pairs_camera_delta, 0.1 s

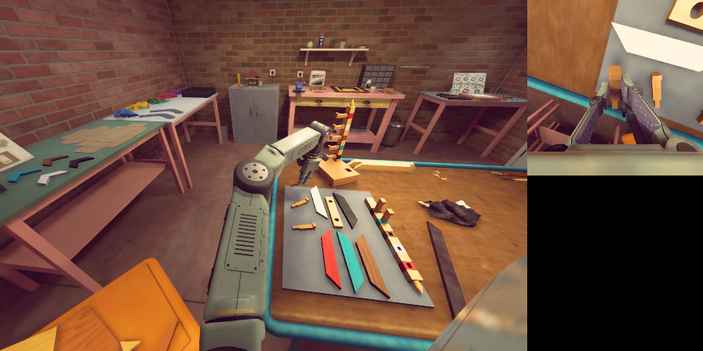R 178 19 812, -9 71 70, 20 70 -69, 16. Base. Head -29 36. Camera 577, 0 -81 -58

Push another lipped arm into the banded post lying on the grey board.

position x=+10 y=-8 z=+0 rotation rx=+4.9 ry=-1.7 rz=-7.4 grip=-16 | base forward=+0 left=+0 turn_left=+0.0 | head pan=+0.1 tilt=+0.0
